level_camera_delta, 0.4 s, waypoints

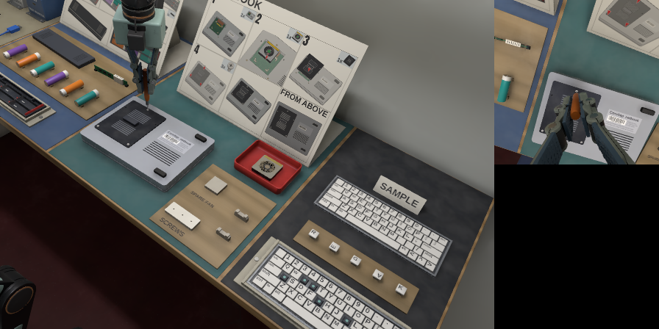R -178 629 823, -1 100 5, 100 1 -3, 11. Base. Camera 739, 7 73 68, 100 -9 0

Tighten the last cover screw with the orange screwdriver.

R497504501500611500495 B500500500
